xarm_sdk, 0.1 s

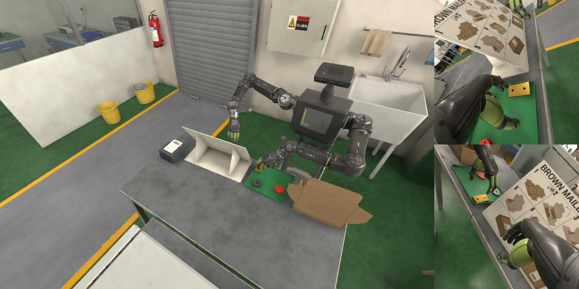R 363 -401 910, 0 1 -100, 82 58 1, 29, tips 15 25 124, 20 69 125, 4 69 125, -12 69 122, -28 71 109. L 429 -130 854, 1 -2 -100, -57 82 -2, 75, tips 15 -2 124, 24 -92 125, 6 -92 125, -10 -40 66, -21 -39 60. Base. Camera 1238 150 1825, -56 -46 -69, -61 79 -3
right.set_servo_cartesian([362.8, -400.8, 909.8, 179.4, -0.5, 125.3])
right.set_gripper_position(255)
right.move_thumb(15.0, 24.9, 124.2)
right.move_index(20.4, 68.8, 125.1)
right.move_middle(4.1, 68.8, 125.5)
right.move_ring(-12.4, 68.7, 121.6)
right.move_little(-27.6, 71.0, 108.7)
left.set_servo_cartesian([428.8, -129.7, 854.4, -178.8, 0.0, -145.0])
left.set_gripper_position(665)
left.move_thumb(15.3, -1.6, 124.5)
left.move_index(23.5, -91.7, 125.3)
left.move_middle(6.2, -91.7, 125.4)
left.move_ring(-9.9, -40.4, 66.0)
left.move_little(-21.5, -39.0, 59.7)
base.move(0.0, 0.0, 0.0)

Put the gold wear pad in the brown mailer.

right.set_servo_cartesian([363.1, -400.6, 909.7, 179.4, -0.5, 125.3])
right.set_gripper_position(254)
right.move_thumb(15.2, 24.2, 124.1)
right.move_ring(-12.4, 68.4, 121.8)
left.set_servo_cartesian([428.1, -143.0, 858.2, -178.5, -0.3, -128.0])
left.move_thumb(15.4, -1.6, 124.5)
left.move_index(23.5, -91.9, 125.3)
left.move_middle(6.1, -92.1, 125.2)
left.move_ring(-9.9, -40.2, 65.7)
left.move_little(-20.8, -39.1, 59.1)
base.move(0.2, 0.0, 0.0)
